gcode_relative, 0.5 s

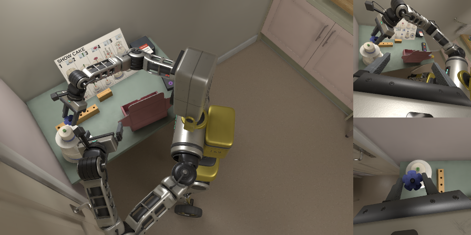R 576 33 299, 31 49 -82, 85 -53 0, 50. L 346 139 496, 17 -80 -57, -92 -33 19, 110. Base. Camera 51 487 1360, 6 -45 -89, -99 -15 2

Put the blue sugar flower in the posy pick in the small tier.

T1 G91 G1 X30.4 Y20.2 Z-9.1 A0.0 B0.0 C0.0 S49.4
